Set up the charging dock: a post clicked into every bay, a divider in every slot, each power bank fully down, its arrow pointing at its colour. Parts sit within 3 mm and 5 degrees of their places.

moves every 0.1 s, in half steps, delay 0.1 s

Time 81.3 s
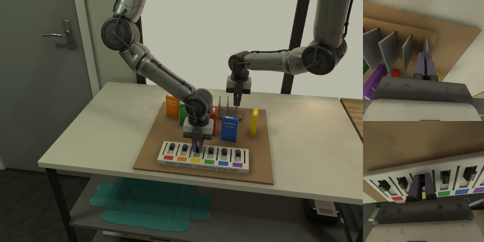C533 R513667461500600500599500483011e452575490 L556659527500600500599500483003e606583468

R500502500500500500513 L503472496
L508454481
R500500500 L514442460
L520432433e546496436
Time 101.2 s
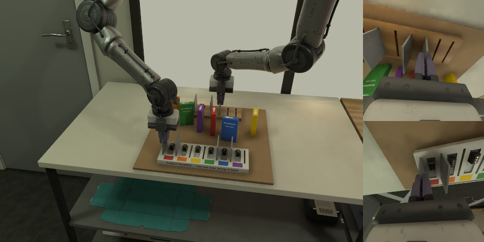C533 R485658462500600500599500483003e432565503 L540659530500600500599500483003e592584474

L508454479
L513444456
R500500498 L514430429
R500496498500500500504 L516422411
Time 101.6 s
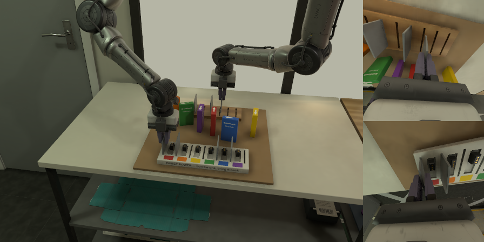C533 R485658462500600500599500483014e432565503 L541650526500600501599500483003e597585469

R500486498 L513424396
R499472504 L506430389
R494462519 L495440383
R489458543 L486454379
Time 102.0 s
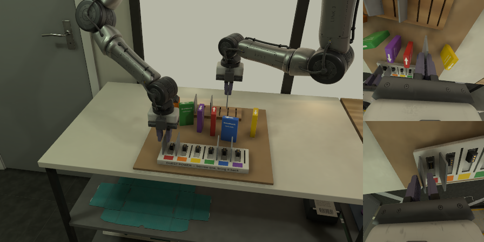C533 R485655462500600500599500483018e430564504 L543635506500600501599500483003e607585454

R488460577 L476472377
R491464604 L466492377
R499468624 L454514383
R509472628 L446536391
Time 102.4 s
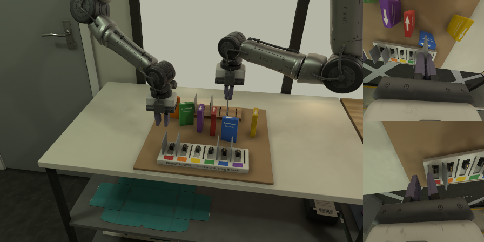C533 R483647476500600500599500483018e424559515 L539628481500600501599500483003e608584438

R523478627 L439558406
R534484625 L436574422
R548492624 L437580440
R558500618 L445578458
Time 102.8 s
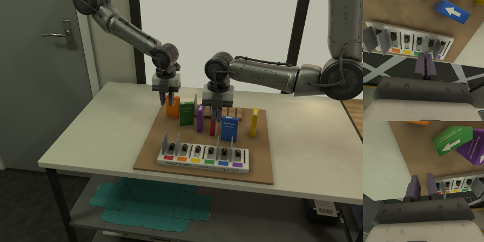C533 R487642502500600500599500483018e423555532 L527639461501600500599499483003e600584427

R570514608 L464560476
R578526597 L482540490
R586534579 L495518497
R582538559
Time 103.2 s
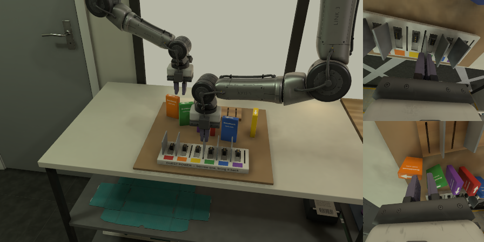C533 R500644525500600500599500483018e431560543 L519652455501600500599500483003e592585427

R560534535
R537524520 L500500500
R515512507
hold
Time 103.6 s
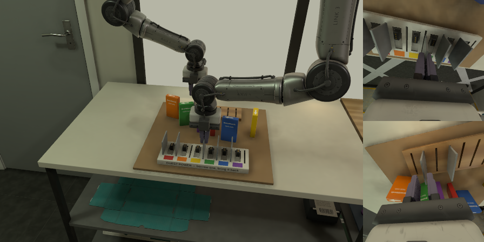C533 R514651534500600500599500483018e442567546 L518653455500600500599500483003e592585427

hold
hold
hold
R498512500 L501502506
R496524499500502500500 L502504513
